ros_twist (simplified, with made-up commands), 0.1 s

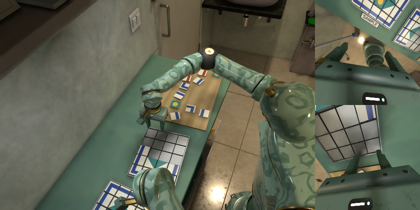R 584 -176 913, 1 0 -100, 99 -17 1, 52. L 477 250 1087, 1 0 -100, 1 -100 0, 110. Base. Camera 391 454 1801, 17 -64 -75, -98 -18 -8

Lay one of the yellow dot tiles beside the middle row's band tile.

right_twist: {linear: {x: -0.078, y: -0.210, z: 0.001}, angular: {x: 0.00, y: 0.00, z: 0.00}}
right_gripper: {position: 0.052}
left_twist: {linear: {x: 0.000, y: 0.000, z: 0.000}, angular: {x: 0.00, y: 0.00, z: 0.00}}
left_gripper: {position: 0.110}
cmd_vel: {linear: {x: 0.000, y: 0.000}, angular: {z: 0.00}}
